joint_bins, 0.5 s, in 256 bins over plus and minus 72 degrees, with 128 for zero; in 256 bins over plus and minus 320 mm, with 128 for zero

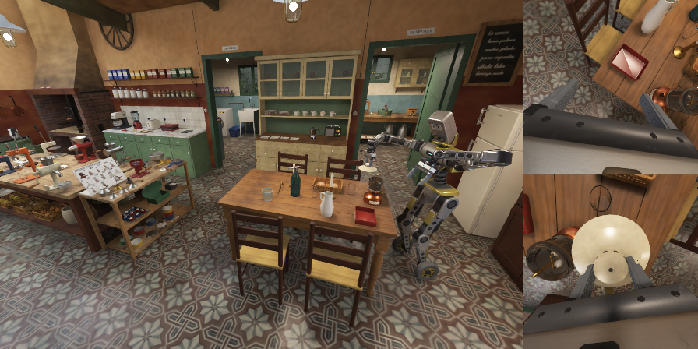R joints 101 41 -96 86 -82 92 -138, 501 -212 301, 0 0 -100, 5 -100 0, 55. L joints -15 119 26 118 97 -59 43, 457 320 398, 53 0 -85, -1 -100 0, 110. Torso joints 458. Base. Camera 1535 1621 1084, -2 -91 -41, -100 4 -3

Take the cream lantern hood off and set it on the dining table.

112 142 122 125 117 111 126 105 128 128 128 128 128 128 128 255 128 128 128 128
